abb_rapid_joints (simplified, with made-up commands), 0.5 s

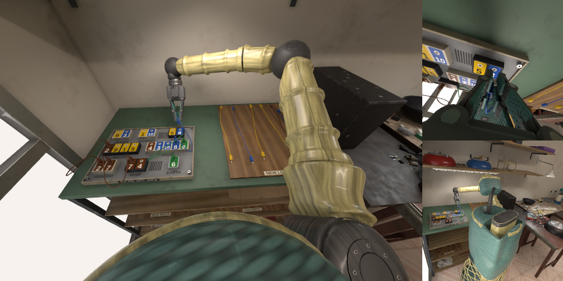R joints 111 32 65 86 141 94 64, 715 -96 102, -55 18 -82, -31 -95 0, 11. Torso joints 499. Base. Head -22 46. Camera 124 -31 528, 64 -26 -72, -38 -93 0
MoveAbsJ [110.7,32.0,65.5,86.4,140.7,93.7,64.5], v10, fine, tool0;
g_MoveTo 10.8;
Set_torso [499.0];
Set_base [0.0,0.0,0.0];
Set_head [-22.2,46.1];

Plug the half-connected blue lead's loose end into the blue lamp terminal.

MoveAbsJ [108.9,32.0,64.5,86.8,139.6,91.5,64.0], v80, fine, tool0;
g_MoveTo 0.0;
Set_base [-0.2,0.0,0.0];
Set_head [-22.0,46.1];
